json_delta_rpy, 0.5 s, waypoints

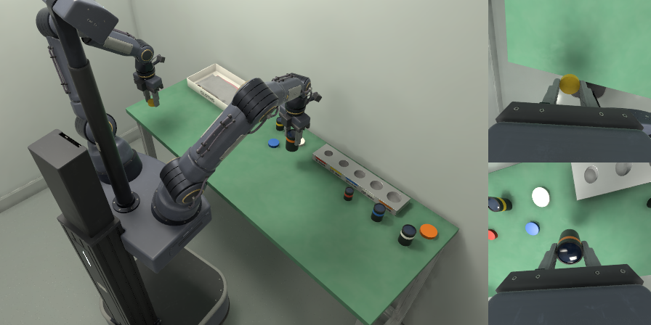R 495 -305 986, 1 1 -100, -31 -95 -1, 46. L 350 256 982, 0 1 -100, 0 -100 -1, 38. Base. Camera -472 -866 2002, 54 44 -72, 61 -79 -2

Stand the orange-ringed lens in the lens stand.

{"right": {"position": {"x": -0.2, "y": 0.1, "z": 0.9}, "rotation": {"roll": 0.0, "pitch": -0.1, "yaw": 0.0}, "grip": 0.33}, "left": {"position": {"x": -0.1, "y": -0.1, "z": 0.1}, "rotation": {"roll": 0.1, "pitch": 0.0, "yaw": 0.0}, "grip": 0.26}, "base": {"forward": -7.3, "left": -110.0, "turn_left": 5.9}}
